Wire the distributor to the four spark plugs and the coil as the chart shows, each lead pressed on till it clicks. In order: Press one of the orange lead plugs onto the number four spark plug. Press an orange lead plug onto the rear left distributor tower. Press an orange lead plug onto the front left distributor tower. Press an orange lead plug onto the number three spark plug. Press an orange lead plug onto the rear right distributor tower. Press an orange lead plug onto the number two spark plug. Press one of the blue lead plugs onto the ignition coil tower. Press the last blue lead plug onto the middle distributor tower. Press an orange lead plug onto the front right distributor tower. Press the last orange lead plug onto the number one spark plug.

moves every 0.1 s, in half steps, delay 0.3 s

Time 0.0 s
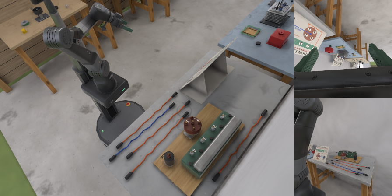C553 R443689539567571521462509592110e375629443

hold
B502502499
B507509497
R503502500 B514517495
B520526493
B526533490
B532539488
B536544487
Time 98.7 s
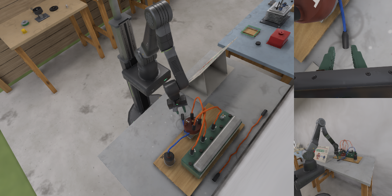C553 R519763409519598496402519497035e497623454

R503508502509504514500
R500514503508502509500
R499510502504502505500
hold
hold
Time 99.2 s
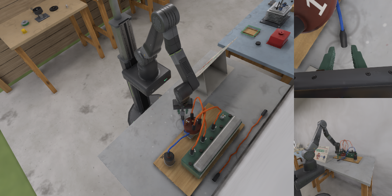C553 R520764409501600508400501503035e503627451

hold
R494512501500498493500
R490524503502494487500
R490534503504490478500
R495538504503490472500
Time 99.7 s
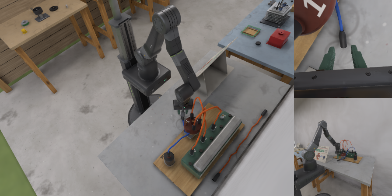C553 R519765409502600508400502503035e504628450

R500536503504490475500
R508532503503492480500
R509524504502494487500
R505516504
R500510503
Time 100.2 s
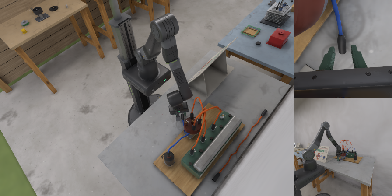C553 R519776410523597512403524494035e501633440

hold
hold
R500500500500500500465
hold
hold
hold
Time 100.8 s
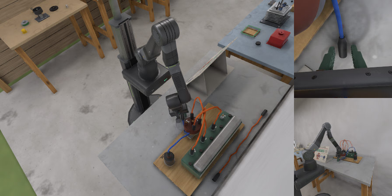C553 R520777410524596513403525493035e502635438

hold
hold
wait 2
R500492503498500499500
R499484502497498498500
R496474499491494498500
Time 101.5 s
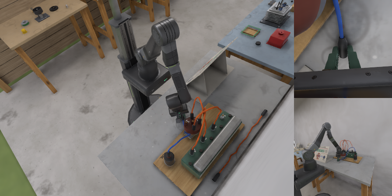C553 R520777410524596513403525493019e502635438

R492466497487490498500
R487458498481486496500
R481456496475482496500
R474456495471480495500
R470460493469478494500
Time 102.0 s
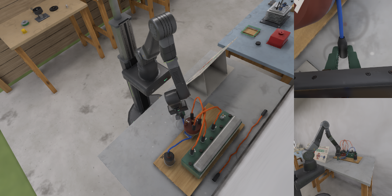C553 R518769409526596505405526484019e497628445

R468460493469478494500
R469460494471478495500
R469460494471480495500
R470464493472480494500
R477464490470478493500
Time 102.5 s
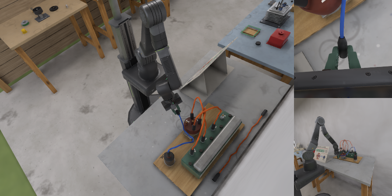C553 R509757407532593483413522456019e487619458

R484462488472478494500
R493462482477476490500
R504462478482472484500
R513460472484472481500
R517460470486472479500
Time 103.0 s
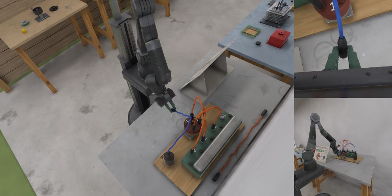C553 R505746403545584469426515434019e477614466

R521466468486472479500
R524470468486472479500
R529476469486472479500
R533482470486472479500
R537488471486472479500
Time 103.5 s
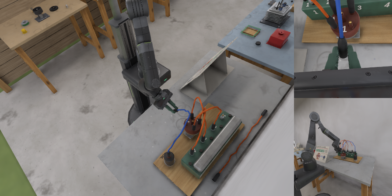C553 R510737396565570473447517417019e472616462

R539492472484472481500
R541492473484472481500
R541492473486472479500
R539496475486472479500
R540502477487474480500
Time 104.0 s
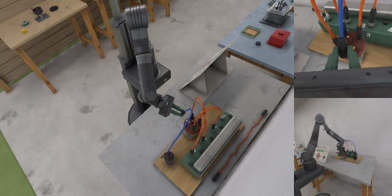C553 R520734388583554484474511404019e472622447

R536506485488478483500
R532510491490482487500
R521512496493488492500
R513512500496494495500
R506506502
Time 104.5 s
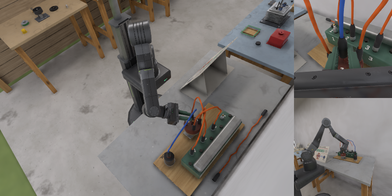C553 R531735382593537500499501400019e474632433

R503502502
hold
hold
R500508500
R498516499500500497500
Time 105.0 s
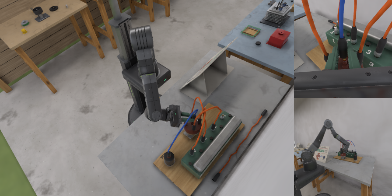C553 R532736382593536501501500400019e475634430

R500522500
R499524502
R500526503
R502524501
R503522502
R504520501
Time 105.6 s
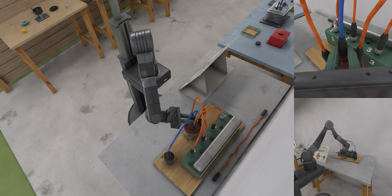C553 R532741382594535501501500400019e475638426

R504520501
R504516501
R503506502
R502498501
hold
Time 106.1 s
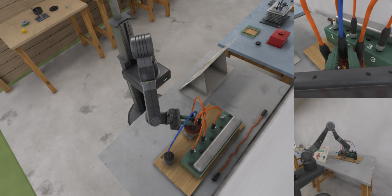C553 R532744382594533501501500400019e475640424

R502496501
hold
hold
R502496501500500500510
R502496501500500500508
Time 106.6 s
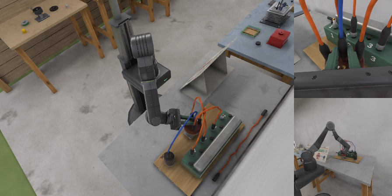C553 R532744382594535501501500400019e475639425

hold
hold
hold
hold
hold
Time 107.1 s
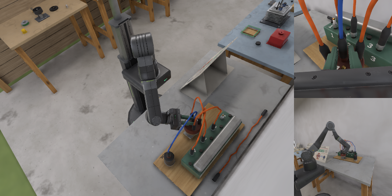C553 R532743382594535501501500400027e475638425

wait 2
R493498502498500499500
R486492502
R473484502501500498500
R460480503506504499500
R445478503510508503500
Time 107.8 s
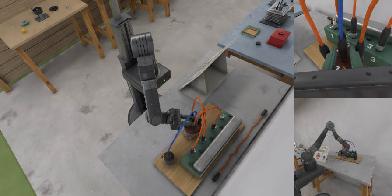C553 R531743382594535501501500400027e474638425

R434474508515512504517
R435470513522516504500
R444468518526520505500
R463460525529522505500
R484450531529522505500
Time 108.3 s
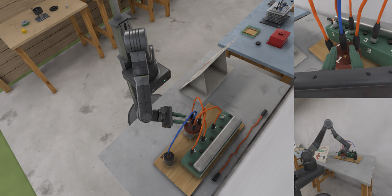C553 R517736383593536497493509401027e466632432

R505440539529522505500
R519436544528522506500
R525432547528522506500
R528432546529522505500
R529434545529522505500
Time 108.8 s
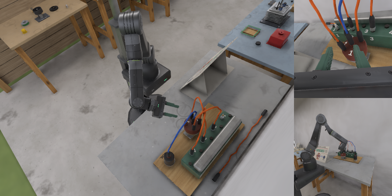C553 R512723391590542488472535411044e466619454

R529440542529522505500
R535454537529522505500
R545474527529522505500
R558500516529522505500
R565520507529522505500
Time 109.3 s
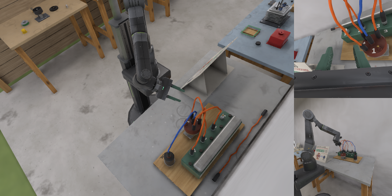C553 R519705403584551482452555431044e469610483

R573534500529524505500
R575542497529524505500
R577544498529522505500
R575544497529522505500
R577542498529522505500
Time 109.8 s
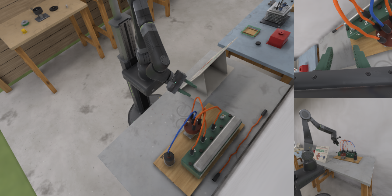C553 R537708405577560480438568461044e473610483

R577542498530520503500
R577542498530520503500
R576544500530520503500
R577544501532520501500
R576542500532520501500
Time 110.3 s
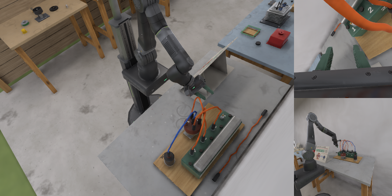C553 R558720404571569484430571494044e487614472

R577542501532518501500
R577542501532518501500
R576542500530518503500
R576540500530520503500
R577542501533520503500
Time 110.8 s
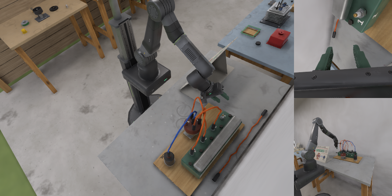C553 R579732404567574493430566528044e504623462

R577542501532518501500
R577540501532518501500
R577538501532520501500
R576540500530520503500
R577540501530518503500
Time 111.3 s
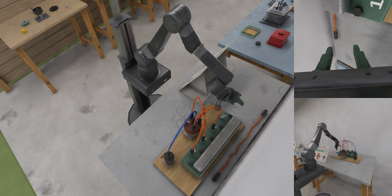C553 R601744404564577504436550558044e521635453

R577540501532518501500
R577540501532520501500
R572540502532520501500
R563542503532518501500
R550540503527516501500
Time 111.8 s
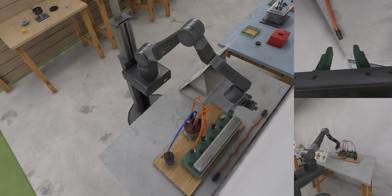C553 R622755404563576516448527581044e536653447

R538534503522514501500
R522524504517512500500
R509516504511508498500
R503508502
R499502502
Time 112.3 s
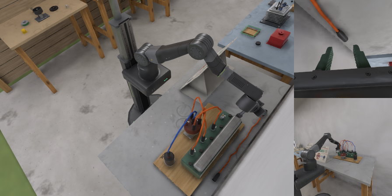C553 R637765404565572525461503592044e545668442

R499500502500500500500
R497498500
R499500502
R504508505
R511520508
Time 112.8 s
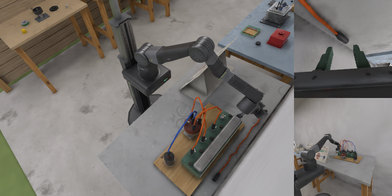C553 R638767405566571526463500593044e545669442

R517528510500502500500
R520530510
R520528507
R515526506500502500500
R512518507
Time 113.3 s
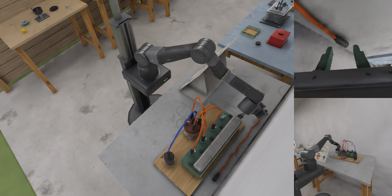C553 R642773407566571525464500593044e548673443

R508512506
R503506502
hold
hold
R497498500501500498460
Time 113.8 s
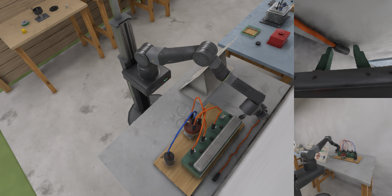C553 R645777408566571525465500594044e551678443

R497500500501500498460
R497500500500500500460
R499500502500500500467
hold
hold
hold
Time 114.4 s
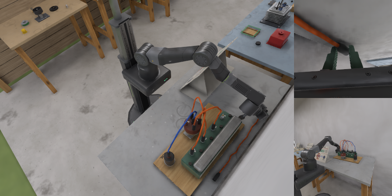C553 R645777408566571525465500594019e551678443

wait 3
R499492502499500502500
R499482502497498500500
R498464506493494500500
R496450512490492500500
R495432524486488499500
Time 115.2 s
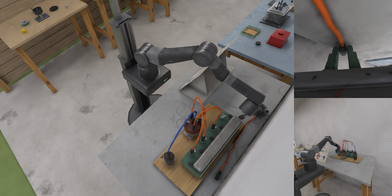C553 R645775408566571525464500593019e550677443

R492420534483484500500
R489410544480482500500
R488406549480480500500
R489406552480480500500
R487406553478480499500
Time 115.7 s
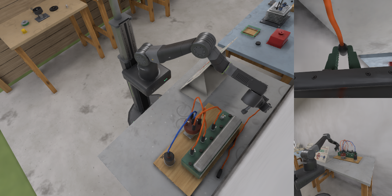C553 R644759413564573523455512588019e546661451

R487404553478480499500
R489404552480480500500
R489406552480480500500
R486408552478480499500
R480408553478480499500
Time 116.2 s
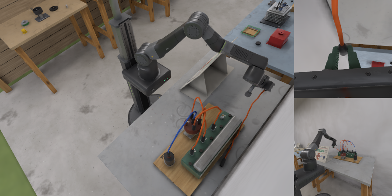C553 R641733427561577519440529574019e537642465

R473410552478482499500
R463414552480482500500
R455418553480480500500
R450422553477480500500
R446422555477480500500
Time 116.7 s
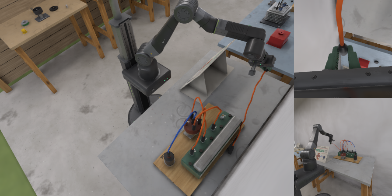C553 R636708442559580514428543555019e524628478

R446422555480480500500
R445424553480482500500
R444428548480482500500
R442436544478480499500
R438458526478480499500
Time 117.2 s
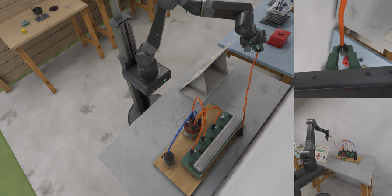C553 R621684458557582508420553528019e504616490

R437480510480482500500
R459494501489488502500
hold
hold
hold
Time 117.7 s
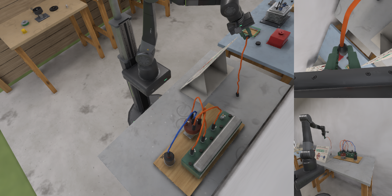C553 R606674464557582503418557506019e487611495

hold
hold
hold
hold
hold
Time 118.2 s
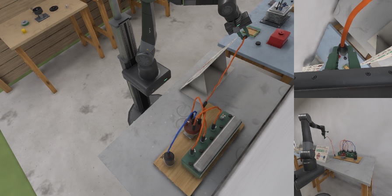C553 R606674464556583503417556505019e487611495

hold
hold
hold
hold
hold
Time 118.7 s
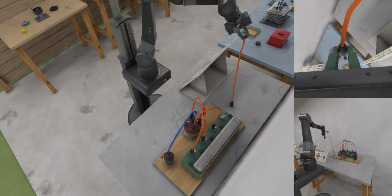C553 R606674464556583503417556505019e487611495

hold
hold
hold
hold
hold
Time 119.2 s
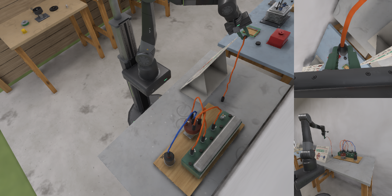C553 R606674464556583503417556506019e487611495

hold
hold
hold
hold
hold
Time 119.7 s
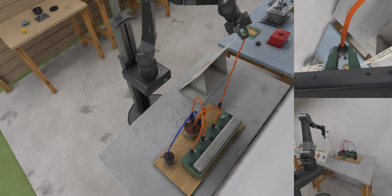C553 R606674464556583503417556505019e487611495

hold
hold
hold
hold
hold
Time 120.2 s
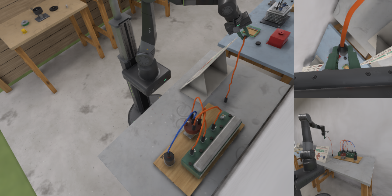C553 R606674464556583503417556505019e487611495

hold
hold
hold
hold
hold
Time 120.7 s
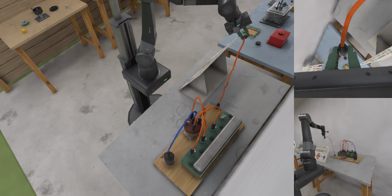C553 R606674464556583503417556506019e487611495

hold
hold
hold
hold
hold
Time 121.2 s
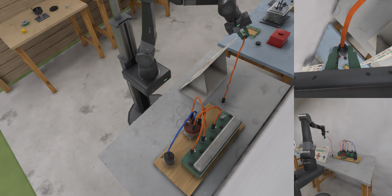C553 R606674464556583503417556506019e487611495

hold
hold
hold
hold
hold
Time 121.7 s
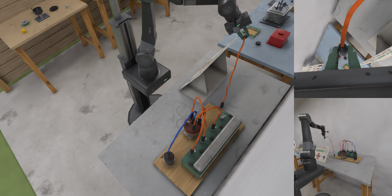C553 R606674464556583503417556505019e487611495

hold
hold
hold
hold
hold
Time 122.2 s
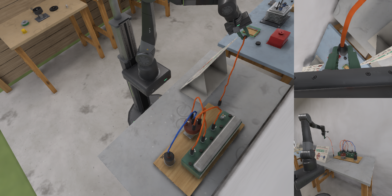C553 R606674464556583503417556506019e487611495

hold
hold
hold
hold
hold
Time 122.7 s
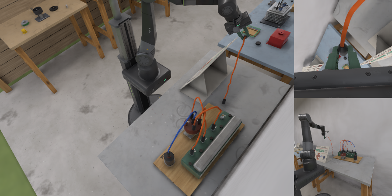C553 R606674464556583503417556505019e487611495

hold
hold
hold
hold
hold
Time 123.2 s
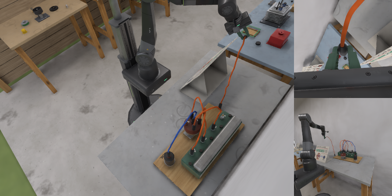C553 R606674464556583503417556506019e487611495

hold
hold
hold
R463520482490492500500
R427538467481484498500
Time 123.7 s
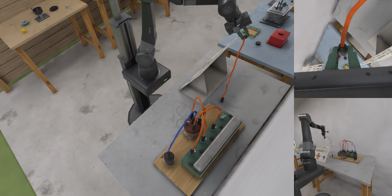C553 R606674464556583503417556506019e487611495

R411542458478482499500
R414546458477482500500
R415546456477480500500
R414544455478480499500
R415544453477482500500
